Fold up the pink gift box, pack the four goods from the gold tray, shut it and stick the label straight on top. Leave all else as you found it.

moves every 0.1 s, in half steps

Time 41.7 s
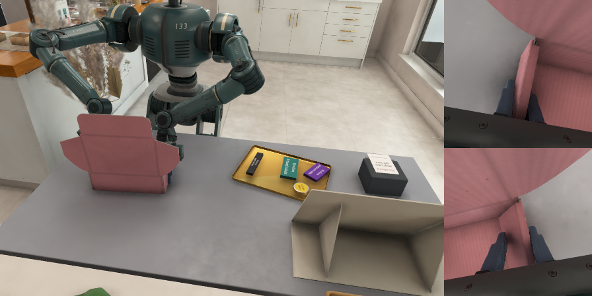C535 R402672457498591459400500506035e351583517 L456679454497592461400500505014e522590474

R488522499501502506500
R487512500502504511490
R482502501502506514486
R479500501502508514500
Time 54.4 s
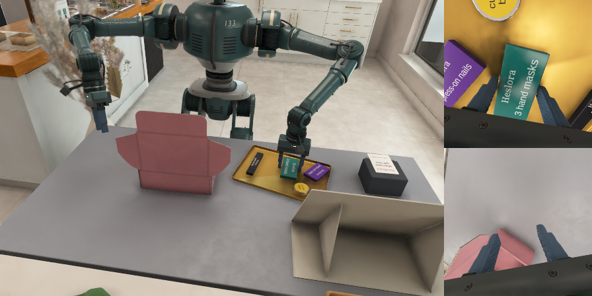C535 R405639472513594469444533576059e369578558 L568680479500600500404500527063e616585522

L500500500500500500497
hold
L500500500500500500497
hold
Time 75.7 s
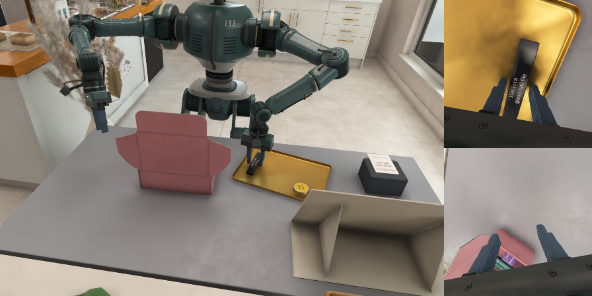C535 R405639472513594469444533576059e369578558 L536680485500600500408500538034e598587505

hold
L500500500500500500497
hold
L500500500500500500497
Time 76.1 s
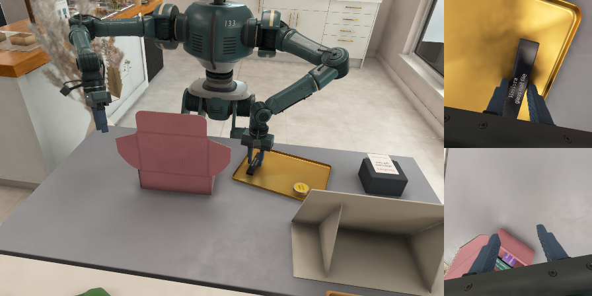C535 R405639472513594469444533576059e369578558 L536680485500600500408500538028e598587505

hold
L500500500500500500497
hold
L500500500500500500497
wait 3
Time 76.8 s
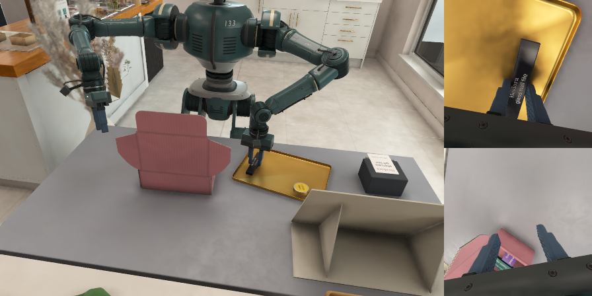C535 R405639472513594469444533576059e369578558 L536680485500600500408500538025e598587505

L498468499
L497436498500498500500
L491432496500488500500
L482440491500476500500
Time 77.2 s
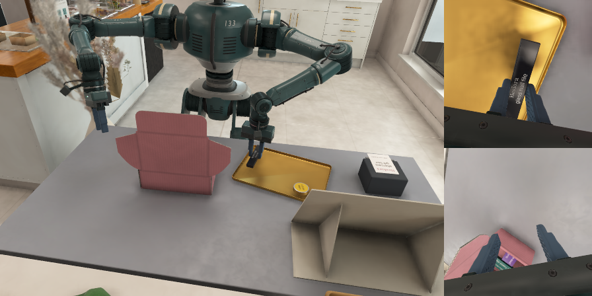C535 R405639472513594469444533576059e369578558 L535669485500600499406500535025e600583506

L475448486501468498500
L471450485501464498500
L467458487500462500500
L465464486500462500500e471480483
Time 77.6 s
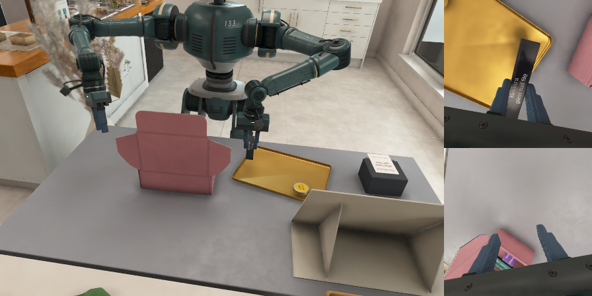C535 R405639472513594469444533576059e369578558 L529658482500600500400500509025e597579504

L460472487500462500500
L453480489500464500500
L449490491500464500500
L446496492500462500500
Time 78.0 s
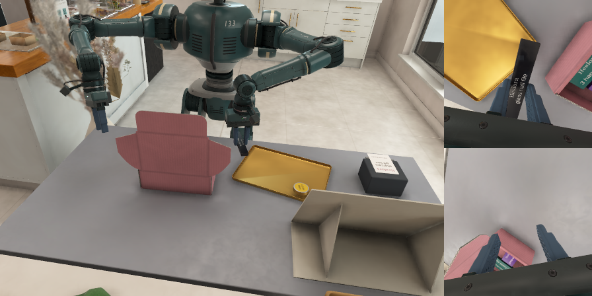C535 R405639472513594469444533576059e369578558 L519654479500600500402500480025e588576499

L443500492499462502500
L443502492499464502500
L442502491500462500500
L442502491500462500500
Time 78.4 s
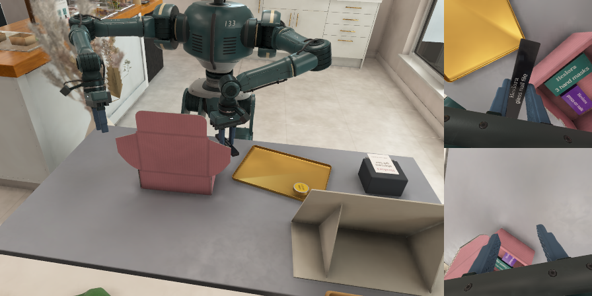C535 R405639472513594469444533576059e369578558 L506654477500600500412500453025e576578494

L442504494500462500500
L442504494500464500500
L443502492500464500500
L443502492497462500500
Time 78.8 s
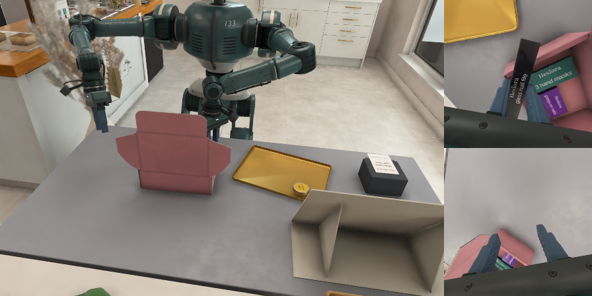C535 R405639472513594469444533576059e369578558 L493654476500600501429501430025e564579492

L442502494497462500500
L440502492500462500500e441502498
L442502491500464500500e442500501
L442502491499464502500
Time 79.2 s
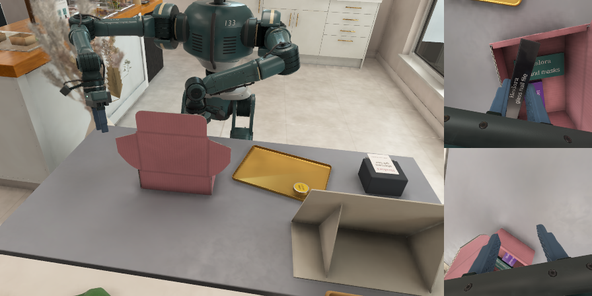C535 R405639472513594469444533576059e369578558 L480655474500600500452500412025e551580491

L443504492499462502500
L443502492500462500500
L442502494500464500500
L445502493500466500500
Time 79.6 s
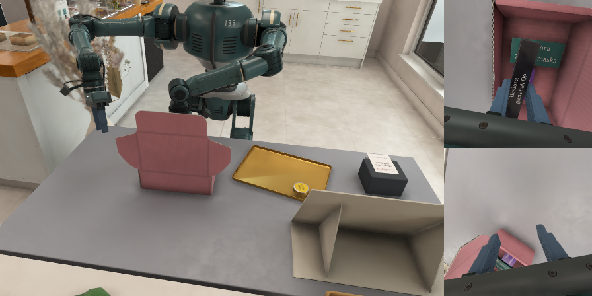C535 R405639472513594469444533576059e369578558 L468656472500600500480500402025e537583493

L466500495499480502500
L490500497499494502500
hold
hold
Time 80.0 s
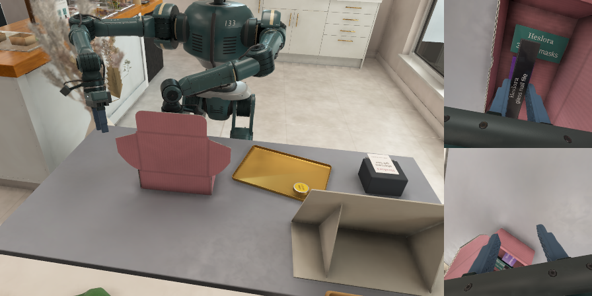C535 R405639472513594469444533576059e369578558 L463656471500600500489500401025e533583494

L500526500
L500552500
L499568502500502500500
L497570500
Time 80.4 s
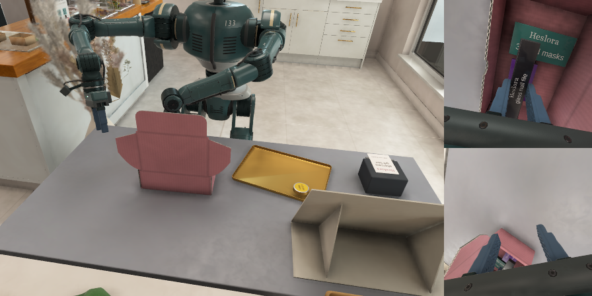C535 R405639472513594469444533576059e369578558 L463665471500600500488500401025e531589495

L500556500
L501540498
L500528500
L499518502
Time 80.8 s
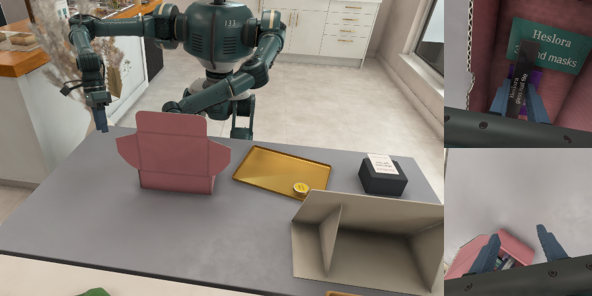C535 R405639472513594469444533576059e369578558 L463675471500600500488500401025e529595496

L500510500
L500504500500500500510
hold
L500502500
